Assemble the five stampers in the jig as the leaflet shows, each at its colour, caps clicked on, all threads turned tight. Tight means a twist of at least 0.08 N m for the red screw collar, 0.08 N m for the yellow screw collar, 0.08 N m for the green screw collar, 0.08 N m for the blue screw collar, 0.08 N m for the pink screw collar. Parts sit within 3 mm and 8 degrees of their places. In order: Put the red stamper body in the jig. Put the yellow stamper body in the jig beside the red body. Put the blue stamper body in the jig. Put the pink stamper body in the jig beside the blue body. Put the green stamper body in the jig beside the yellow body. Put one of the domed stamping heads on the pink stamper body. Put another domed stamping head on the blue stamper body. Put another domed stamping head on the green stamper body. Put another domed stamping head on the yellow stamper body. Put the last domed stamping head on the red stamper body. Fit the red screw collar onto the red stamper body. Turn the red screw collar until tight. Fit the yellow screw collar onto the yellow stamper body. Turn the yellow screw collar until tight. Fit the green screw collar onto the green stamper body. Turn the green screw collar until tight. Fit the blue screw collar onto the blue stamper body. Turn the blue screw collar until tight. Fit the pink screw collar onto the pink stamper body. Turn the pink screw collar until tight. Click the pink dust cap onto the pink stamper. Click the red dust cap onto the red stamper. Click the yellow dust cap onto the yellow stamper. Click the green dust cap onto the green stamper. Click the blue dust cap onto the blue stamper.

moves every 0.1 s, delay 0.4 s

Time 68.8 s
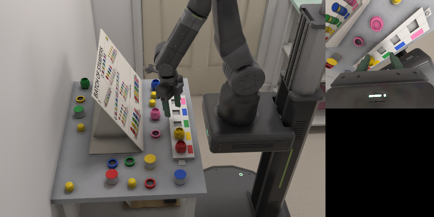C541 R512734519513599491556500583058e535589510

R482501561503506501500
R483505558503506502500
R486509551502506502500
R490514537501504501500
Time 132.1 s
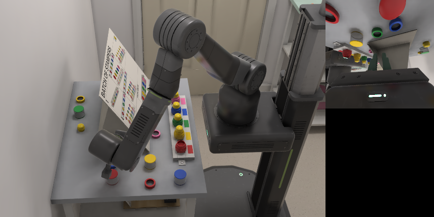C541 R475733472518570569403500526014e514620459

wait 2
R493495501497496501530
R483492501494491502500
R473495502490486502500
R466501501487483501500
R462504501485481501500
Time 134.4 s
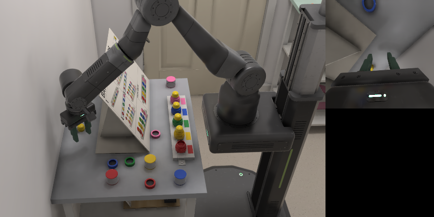C541 R432740489500600500436500423044e498615493

R497502512501477502500
R499502505501488501500
hold
hold
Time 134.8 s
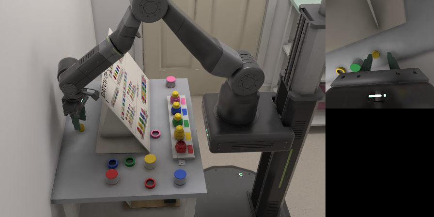C541 R427742506501600499485499401044e493618502

R501499500500500500500
hold
R501500500
R501508500
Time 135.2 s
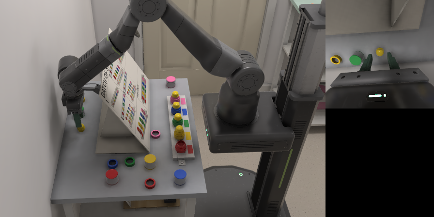C541 R426743509500600500506500400044e492619504

R502515499
R502516499
R501511500
R501507500
R501504500500500500474
hold
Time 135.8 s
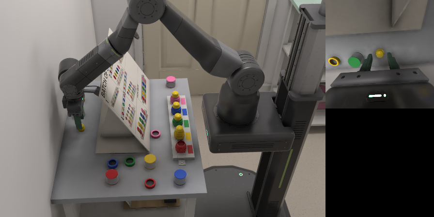C541 R426746509500600500506500400044e490621503

hold
hold
hold
hold
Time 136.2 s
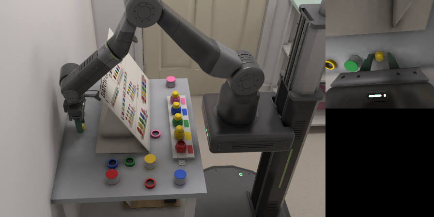C541 R427750509500600500506500400044e489623503

R500498500
R501490501500501499500
R503481499500504498500
R509481489500512496500
R514489476499522494500
R515498461499528492500
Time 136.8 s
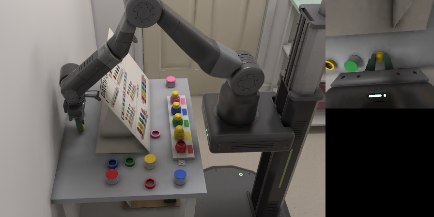C541 R426750509500600500506500400023e489623503

R516503451498529492500
R516501445498521495500
R516494445498511497500
R522489446499500499500
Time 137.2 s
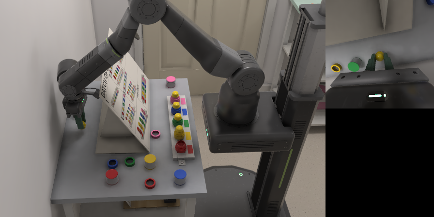C541 R429744504506600499488500401023e492619501

R528487449500492501500
R533487452501487502500
R536486456501486502500
R541487462500486503500
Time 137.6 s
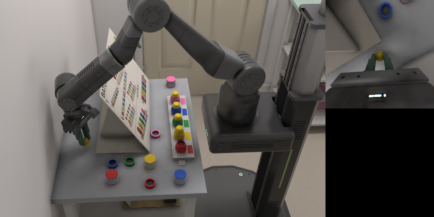C541 R436744482513599494459500409023e494620491

R547488471500487503500
R553490486500488503500
R556491502500490503500
R556492516500492503500
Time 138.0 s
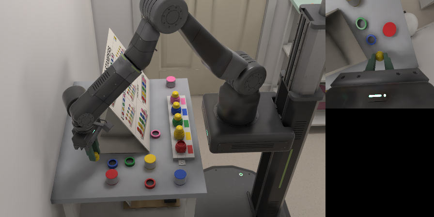C541 R447739463512599497471501404023e506614480

R555494524500494502500
R554495529500495502500
R553495531500495502500
R552495531500495502500
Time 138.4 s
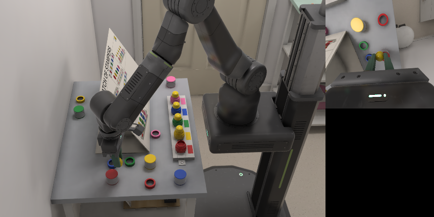C541 R471734454507600500491500400023e521604477

R552497531500496501500
R548501529500497501500
R542504526500497501500
R532508520
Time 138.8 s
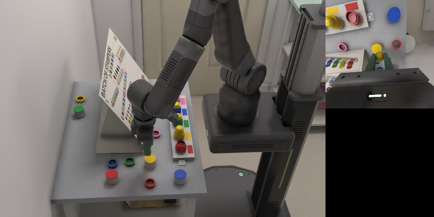C541 R494732465503600500499500400023e536594484

R521511513500499500500
R510508506
hold
hold
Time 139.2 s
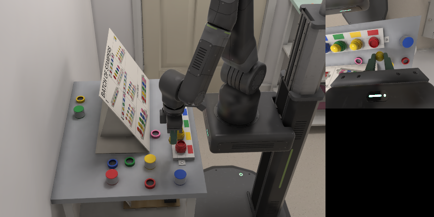C541 R514732478500600500505500400023e548589491

hold
hold
hold
R499501500
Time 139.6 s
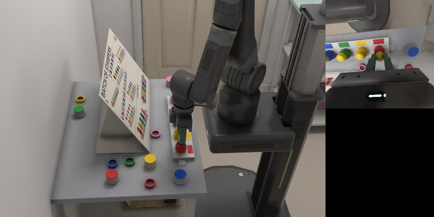C541 R520735481500600500506500400023e548589490

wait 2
R500499500
hold
R500500501
R501503502
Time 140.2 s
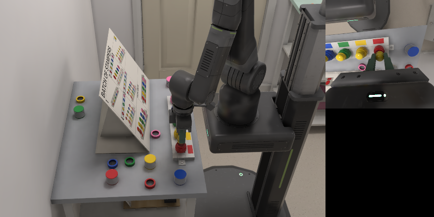C541 R519736481500600500506500400023e548589489

R501506502
R501506502
R500506501
R500506501
R500506500
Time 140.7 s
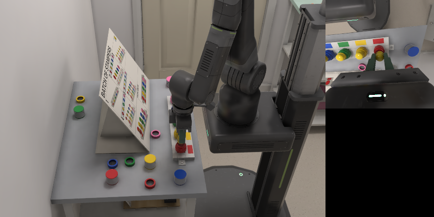C541 R520736481500600500506500400023e547589489

R500505500
R500504501
hold
hold
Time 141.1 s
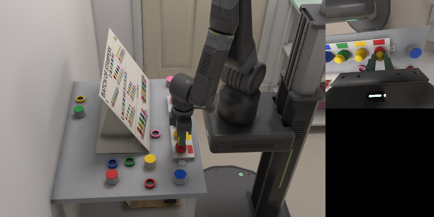C541 R520739482500600500506500400023e544591486

hold
R500500500500499500513
hold
hold
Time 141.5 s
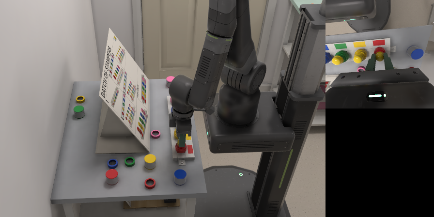C541 R520741482500600500506500400023e542592483

hold
hold
hold
R500494500
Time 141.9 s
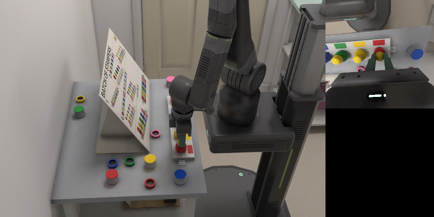C541 R520741481500600500507500400023e542592483

R499485498500498500500
R493482491500491501518
R485486481500480500500
R477493470500470500500
R470501461500462500500
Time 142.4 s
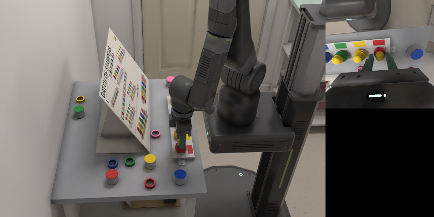C541 R519740481500600500507500400036e543592484

R468507456500457500500
R467512455500455500500
R469515458500458500500
R472517463500463500500
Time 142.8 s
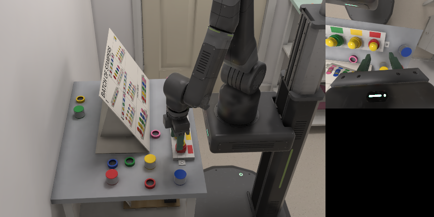C541 R514734473500600500533500406054e546590487

R479518472499471500500
R487518482499481501500
R494513492499491501500
R498506498500497500500
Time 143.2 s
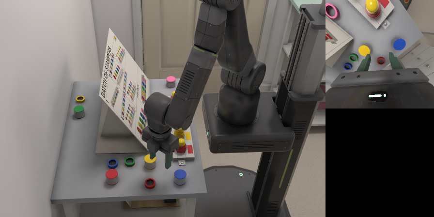C541 R500739455500600501583500444054e537598474

hold
hold
R501499501
hold
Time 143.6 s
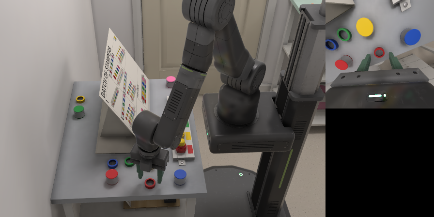C541 R493746445500600500596500471054e531605466

hold
R501498501
hold
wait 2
R501507502
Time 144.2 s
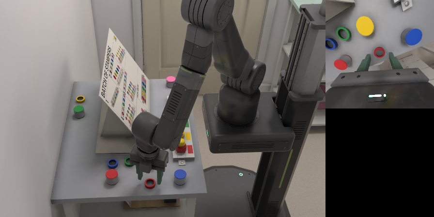C541 R493746445500600500596500472054e530605465

R501513502
R501514502
R501510501
R501506501
R500503501499500500475
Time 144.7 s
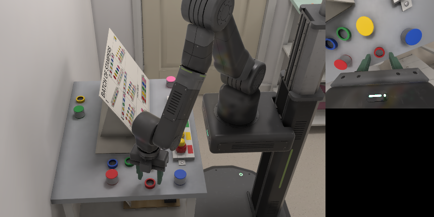C541 R493747445500600500596500472054e530606465

hold
hold
hold
hold
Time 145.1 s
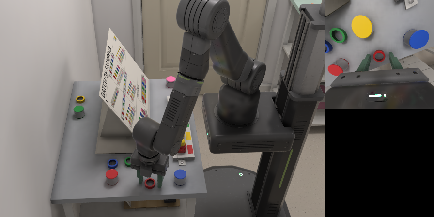C541 R494752446500600500596500472054e527609462

hold
R501498501500499501500
R502490502500497501500
R504482504500492500500
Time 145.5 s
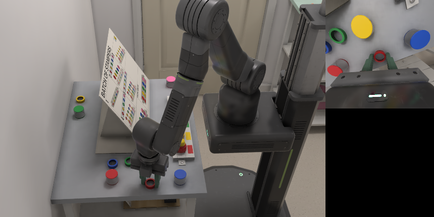C541 R493752446500600500596499471035e527609462

R508479510500481500500
R512481517500469500500
R515484521500460500500
R517486523500455500500
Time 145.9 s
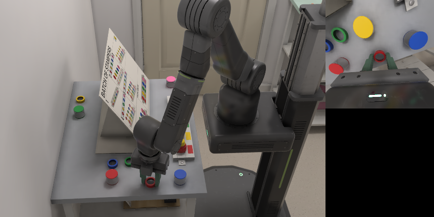C541 R494750446500600500597500475035e528608463

R518487524501453500500
R518487524501453500500
R518488524500453500500
R517489524500452500500
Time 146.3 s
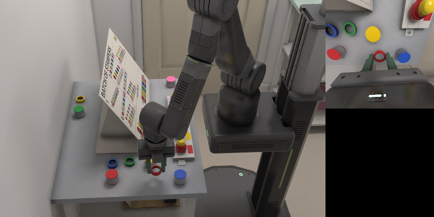C541 R499742453500600500597500523035e534601470

R517490524500452500500
R517490524500453500500
R518491524500453500500
R518492524501453500500
